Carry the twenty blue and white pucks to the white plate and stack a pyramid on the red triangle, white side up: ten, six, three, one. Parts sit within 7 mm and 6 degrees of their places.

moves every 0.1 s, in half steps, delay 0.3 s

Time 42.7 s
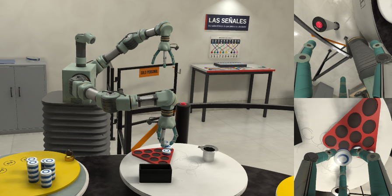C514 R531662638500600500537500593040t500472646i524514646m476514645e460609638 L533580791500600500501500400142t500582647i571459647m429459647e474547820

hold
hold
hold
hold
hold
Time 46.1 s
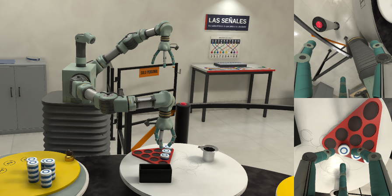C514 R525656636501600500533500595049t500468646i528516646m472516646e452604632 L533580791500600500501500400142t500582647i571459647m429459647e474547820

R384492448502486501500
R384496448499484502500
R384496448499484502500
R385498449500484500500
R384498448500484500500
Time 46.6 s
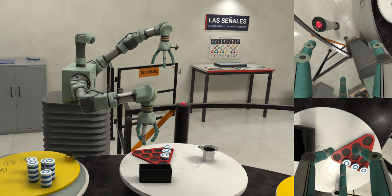C514 R500650623501600500522499598052t500466647i530517647m470517647e427603621 L533580791500600500501500400142t500582647i571459647m429459647e474548820

R384498448500482500500
R384496448500482500500
R385496449502482501500
R385496446500484503500
R385496446499484502500e414496511
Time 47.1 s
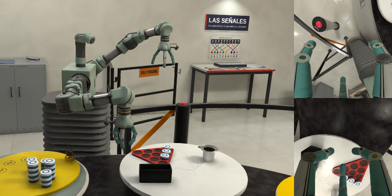C514 R473650611501600500508500600052t500466647i530517647m470517647e401604618 L533580791500600500501500400142t500582647i571459647m429459647e474548820

R385496446500484500500e415498516
R384498448500484500500e416496521
R384498448500484500500e422492523
R384496448499484502500e429490524
R384496448499486502500
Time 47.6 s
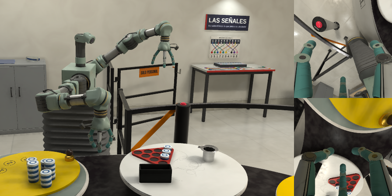C514 R447650598500600501494499600052t500466647i530517647m470517647e379603622 L533580791500600500501500400142t500582647i571459647m429459647e474548820

R387496448500486500500
R387498448500488500500
R390498450500488500500e456488523
R400496457497490500500e467492517
R418496464497492500500
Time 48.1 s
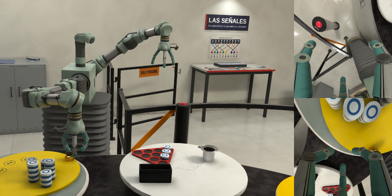C514 R420650585500600501482499598052t500466647i530517647m470517647e363600628 L533580791500600500501500400142t500582647i571459647m429459647e474548820

R441496473
R461498485500498500500
R480498493
hold
hold
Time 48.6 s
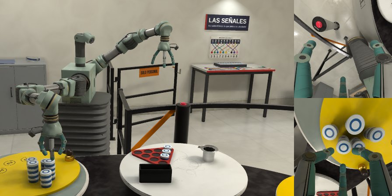C514 R401650576500600500476500597052t500466647i530517647m470517647e357598631 L533580791500600500501500400142t500582647i571459647m429459647e474548820

hold
hold
hold
R500498503
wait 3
R499512502
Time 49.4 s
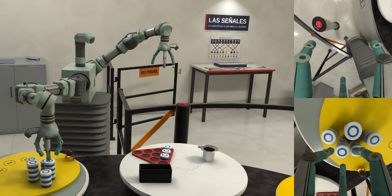C514 R400651575500600500476500597052t500466647i530517647m470517647e357598631 L533580791500600500501500400142t500582647i571459647m429459647e474548820

R498528499499500502500
R500536500
R500532500
R499520502
R497510503
R497504503
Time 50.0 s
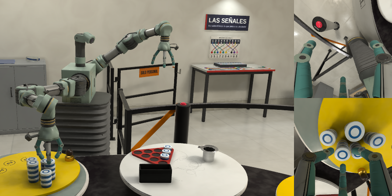C514 R400656575499600500476500597052t500466647i530517647m470517647e357601631 L533580791500600500501500400142t500582647i571459647m429459647e474548820

hold
hold
Rt500505500i496498500m504498500
Rt500509500i493496500m507496500
Rt500504499i495497499m505497499
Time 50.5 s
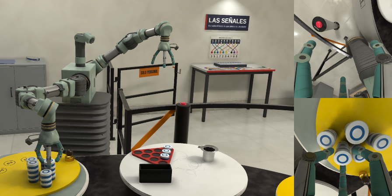C514 R400659575499600500476500597052t500466647i530517647m470517647e357602631 L533580791500600500501500400142t500582647i571459647m429459647e474548820

Rt500503500i498498500m503499500
Rt500504499i496497499m504498499
Rt500509498i491495497m509495497
Rt500512496i485492494m514492494
Ri485491494m514491494
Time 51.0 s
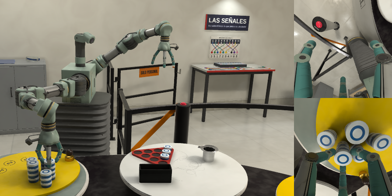C514 R400659575499600500476500597043t500471647i526515647m474515647e357602631 L533580791500600500501500400142t500582647i571459647m429459647e474548820

R497494503
R497482503t500511496
R499468502e504492498
R505454504m514492494 Le502502491
R515446507
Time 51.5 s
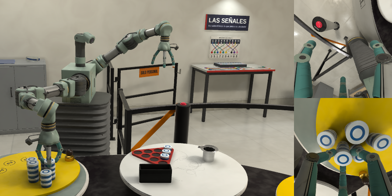C514 R400658575499600500476500597040t500473647i524515647m475514646e357602631 L533580791500600500501500400142t500582647i571459647m429459647e474548820

R541454520
R572464530500502500500
R598478542500504500500
R611488545500506500500
R614494548501506498500e562510471
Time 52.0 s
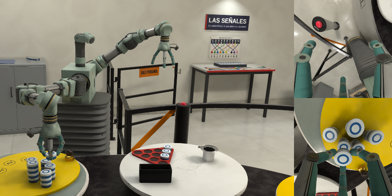C514 R405649577500600500476500597040t500473647i525514647m475514646e360598630 L533580791500600500501500400142t500582647i571459647m429459647e474548820

R614496548501506498500e571516469
R614496548501506498500e574518472
R616496549500506500500e586516471
R616496549500508500500
R616496549500508500500
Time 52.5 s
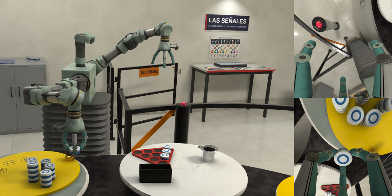C514 R431647587500600500481500598040t500473647i525514647m475514646e374599624 L533580791500600500501500400142t500582647i571459647m429459647e474548820

R616498549501508498500
R614498548501506498500
R616496546498506499500
R614496548498508499500
R616496549498508499500
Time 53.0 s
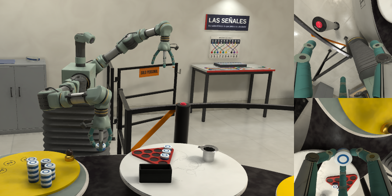C514 R459647598499600500486500599040t500473647i525514647m475514646e395601619 L533580791500600500501500400142t500582647i571459647m429459647e474547820

R614496548500508500500
R614498548500506500500
R616498549501506498500
R616498549500506497500
R614502548498508499500
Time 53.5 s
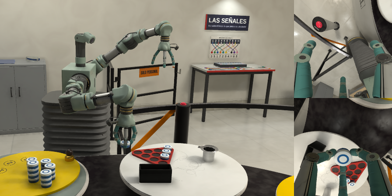C514 R486647608499600500492500600040t500473647i525514647m475514646e421604620 L533580791500600500501500400142t500582647i571459647m429459647e474547820

R613512547498508499500
R608524546498506499500
R597544541498504499500
R579562534498504499500
R551572523498504499500
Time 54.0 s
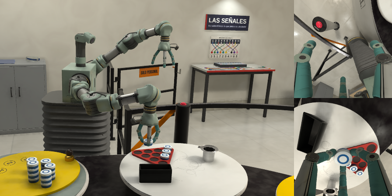C514 R513649619500600501498499600040t500473647i525514647m475514646e448606630 L533580791500600500501500400142t500582647i571459647m429459647e474547820

R525572514498504499500
R505556507
R497536503
R496516502
hold
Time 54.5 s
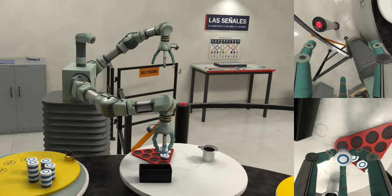C514 R528665625499600500501500600040t500473647i525514647m475514646e459614637 L533580791500600500501500400142t500582647i571459647m429459647e474547820

hold
hold
R497496503
R497498503
R497510500
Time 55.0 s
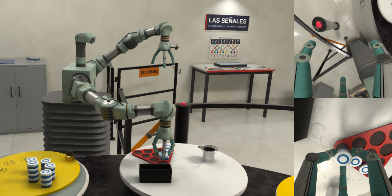C514 R528668625500600500501500600040t500473647i525514647m475514646e458615637 L533580791500600500501500400142t500582647i571459647m429459647e474547820

R497522497
R497530497
R497528500
R497522503
R497514503
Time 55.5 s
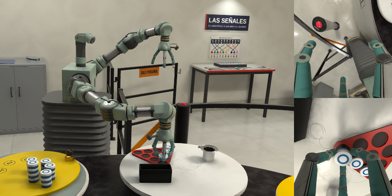C514 R528672624500600500501500600040t500473647i525514647m475514646e458617638 L533580791500600500501500400142t500582647i571459647m429459647e474547820

R497508503t500512495i486492494m513492495
R496504502t500509497i489494496m510494497
Rt500503499i496498499m503498499
R496498502t500499500i501500500m499500500
Rt500498500i502501500m498501500
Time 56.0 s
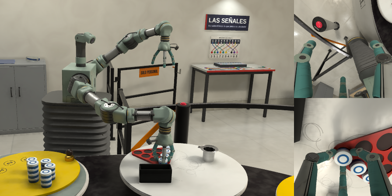C514 R528677624500600500501500600040t500473647i524515647m475514646e458619638 L533580791500600500501500400142t500582647i571459647m429459647e474547820

Rt500497500i503501500m498502500
Rt500497500i503502500m497502500
Ri503502500
R497498503i504502500m497502500
R497496503
R497484503m497502500
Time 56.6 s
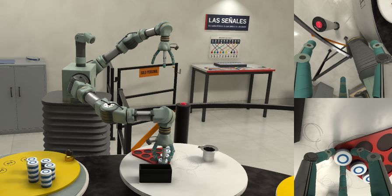C514 R528677624500600500501500600047t500468647i527516646m473516646e458619638 L533580791500600500501500400142t500582647i571459647m429459647e474547820

R497464503
R492430501t500499499i500499500m501500500
R484404497i499499500
R462392489t500499500
R438398481t500498500i500500501m499500500
R410420470i501500500
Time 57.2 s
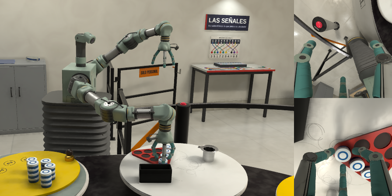C514 R527669624500600500501500600052t500467646i530517646m470517646e457614636 L533580791500600500501500400142t500582647i571459647m429459647e474547820

R391446462t500499500
R379472457
R376488457
R376496457
R376496457
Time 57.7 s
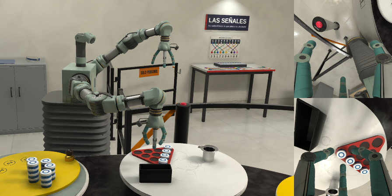C514 R510651617500600499501501600053t500465646i530517646m470517646e438606625 L533580791500600500501500400142t500582647i571459647m429459647e474547820

R373496457
R373496457
R373496457
R375496456e395486500
R375498456e398486508
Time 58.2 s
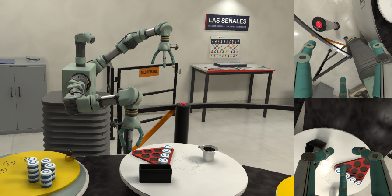C514 R481650607500600499501501600053t500466646i530517646m470517646e410603619 L533580791500600500501500400142t500582647i571459647m429459647e474547820

R375498456e399488513
R375498456e406486517
R375496456
R375496456
R375496456
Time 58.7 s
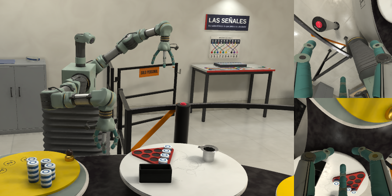C514 R452650596500600500501500600053t500466646i530517646m470517646e384599621 L533580791500600500501500400142t500582647i571459647m429459647e474547820

R375496456
R375496456e436494529
R375496456
R376498457
R376498457
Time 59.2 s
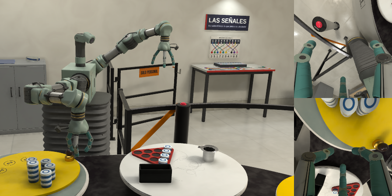C514 R424650585500600500501500600053t500466646i530517646m470517646e365595628 L533580791500600500501500400142t500582647i571459647m429459647e474547820

R379496457
R391496462e478498513
R408496469
R433498480
R456496486
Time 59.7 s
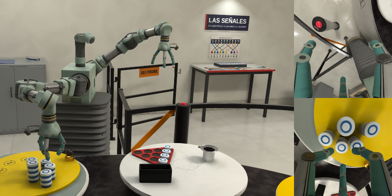C514 R395650574500600500501500600053t500466646i530517646m470517646e355593633 L533580791500600500501500400142t500582647i571459647m429459647e474548820

R478496495
hold
hold
hold
R500514500
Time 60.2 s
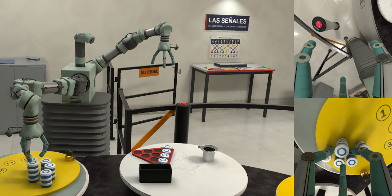C514 R383650570500600500501500600053t500466646i530517646m470517646e354593634 L533580791500600500501500400142t500582647i571459647m429459647e474548820

R503532497
R503540497
R500534500
R497522503
R497512503500500500500
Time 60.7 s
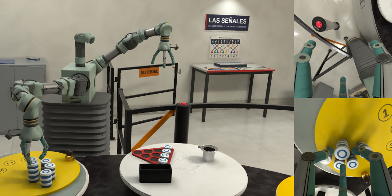C514 R384655569500600500501500600053t500466646i530517646m470517646e354596634 L533580791500600500501500400142t500582647i571459647m429459647e474548820

hold
R499500502
R499498502
Rt500508500i493497500m507496500
Rt500511500i490495500m510495500
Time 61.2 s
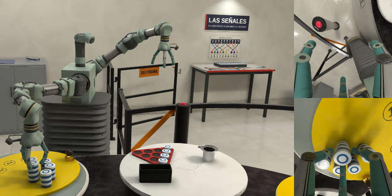C514 R384659569500600500501500600053t500466646i530517646m470517646e354598633 L533580791500600500501500400142t500582647i571459647m429459647e474548820

Rt500505500i496498500m504498500
Rt500502499i495497499m504498499
Rt500506497i490494496m509494496
Rt500510496i486492494m513492494
R499490502i487493494
R500476503
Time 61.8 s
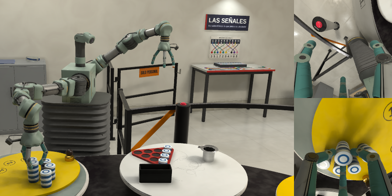C514 R384659569500600500501500600041t500472646i525514647m475514646e354598633 L533580791500600500501500400142t500582647i571459647m429459647e474548820

R512466513500498500500m512494495
R536462528500494500500
R565468548500488500500e501492498
R588478563500482500500
R603486570501478498500
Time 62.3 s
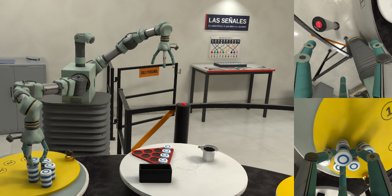C514 R387654571500600500500500600040t500472646i524514646m475513646e354595634 L533580791500600500501500400142t500582647i571459647m429459647e474548820

R608494574501474498500
R609496575501472498500
R609496575501472498500e538510477
R608496574501472498500e548514472
R608496574501470498500e554514470
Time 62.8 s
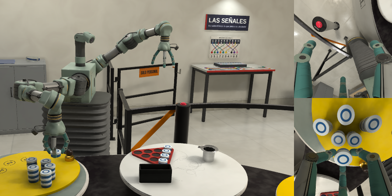C514 R410651587500600500482500598040t500472646i524514646m475513646e356594632 L533580791500600500501500400142t500582647i571459647m429459647e474547820

R608496574500468500500e564508468
R606496576500466500500e577508466
R606498576500466500500
R606496576501466498500
R608496574501466498500
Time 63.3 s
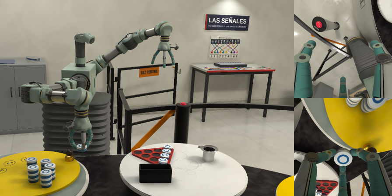C514 R436651603499600500458500591040t500472646i524514646m475513646e369597626 L533580791500600500501500400142t500582647i571459647m429459647e474548820

R608496574501466498500
R608498574501466498500
R608498574500466500500
R608496574500466500500
R608496577500466497500
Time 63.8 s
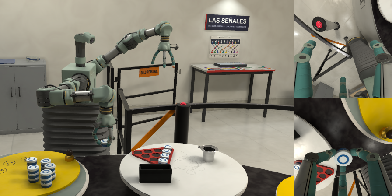C514 R461651620500600500435499576040t500472646i524514646m475513646e391599620 L533580791500600500501500400142t500582647i571459647m429459647e474548820

R606496576500468497500
R606496576500468497500
R608496574500468500500e633522527
R609496575500468500500e630514535 Le505506491
R608500574500470500500
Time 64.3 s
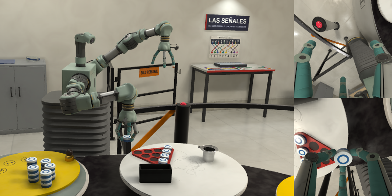C514 R487651637500600500417500556040t500472646i524514646m475514646e420606620 L533580791500600500501500400142t500582647i571459647m429459647e474547820

R606506576498472499500i489493495m513495495
R602516572500474497500
R596532566500476497500
R575548554501480498500
R548562536498484499500
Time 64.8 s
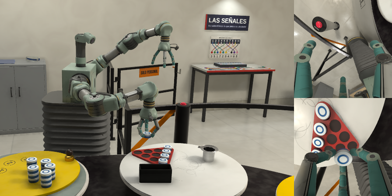C514 R513653654500600500406499535040t500472646i525514646m476514646e448608630 L533580791500600500501500400142t500582647i571459647m429459647e474547820

R521560518498490499500i487493495m511493496
R505548507500492497500
R499528502
hold
hold
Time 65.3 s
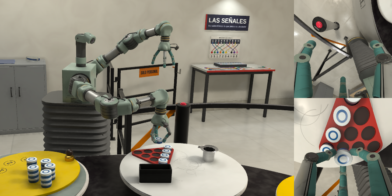C514 R524666662500600500403500523040t500472646i525514646m476514646e458615637 L533580791500600500501500400142t500582647i571459647m429459647e474547820

R497496503
hold
hold
R496510505499500502500
R496526505
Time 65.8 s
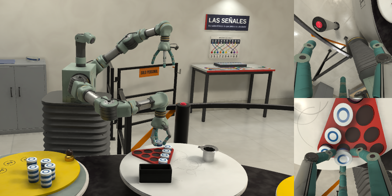C514 R524668662500600501403500522040t500472646i525514646m475514646e458616637 L533580791500600500501500400142t500582647i571459647m429459647e474547820

R496534505
R497532503
R497524503
R497516503
R497510503
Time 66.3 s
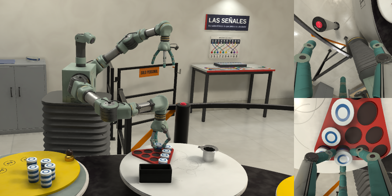C514 R524673662499600500403499522040t500472646i525514646m475514646e458619637 L533580791500600500501500400142t500582647i571459647m429459647e474547820

R497506503t500507498i490495497m509495497
Rt500502499i497498499m503498499
Rt500499500i501500500m499500500
Rt500498500i502501500m498501500
Rt500498500i502501500
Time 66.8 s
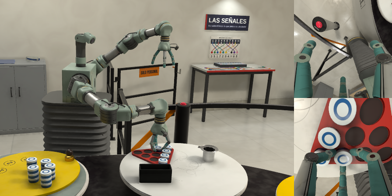C514 R524677662500600500403500522042t500471646i525514646m475514646e457620637 L533580791500600500501500400142t500582647i571459647m429459647e474547820

Rm499501500
R499496502m499501500
R499484502t500499500i501501500
R497468500t500499500m499501500
R493438499500502500500t500498500
R484416491500506500500
R466410476498510499500i501501501
R444420457500514500500t500498501i502502501m498501501
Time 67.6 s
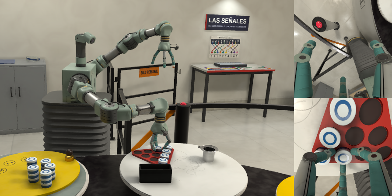C514 R524674662500600500403500522047t500469646i528515646m473516646e457618637 L533580791500600500501500400142t500582647i571459647m429459647e474547820

R422442441500516500500
R411462429500518500500
R403482422499520502500m499501500
R402492421500520503500
R400496423502520501500
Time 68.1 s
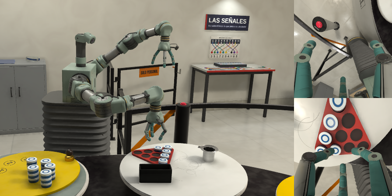C514 R513657653500600500405500532051t500466647i529517647m471516647e444609628 L533580791500600500501500400142t500582647i571459647m429459647e474547820

R400496423500522500500
R400496423500524500500
R402496421500524500500
R402496421500524500500
R400496423499524502500
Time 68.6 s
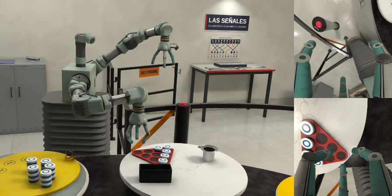C514 R490656635500600500412500547052t500466647i529517647m470517647e419606620 L533580791500600500501500400142t500582647i571459647m429459647e474548820

R400496423499524502500
R400496423500524500500
R402496421500524500500
R402496421500524500500
R402496421499526502500e429486515
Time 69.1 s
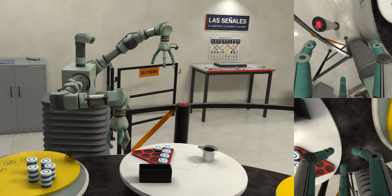C514 R468655616500600500423500563052t500466647i529517647m470517647e395599619 L533580791500600500501500400142t500582647i571459647m429459647e474548820

R402496421500526500500e436490516
R402496424500524500500e444494516
R400496423500522500500
R400496423497522500500
R402496421497522500500
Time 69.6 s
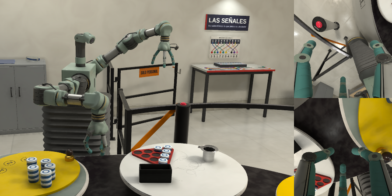C514 R445655597500600500437500578052t500466647i529517647m470517647e378596623 L533580791500600500501500400142t500582647i571459647m429459647e474548820

R403496422499520502500
R402496421500520500500e488498505
R400496423500518500500e492506503
R405498426498518499500
R417496434499514502500
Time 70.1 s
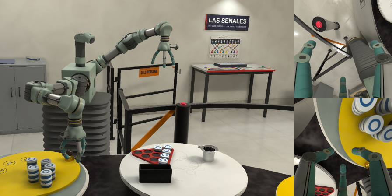C514 R422655578500600500451500587052t500466647i529517647m470517647e370593626 L533580791500600500501500400142t500582647i571459647m429459647e474548820

R431496446499510502500
R450496463499506502500
R467498477497504500500
R485498490
hold
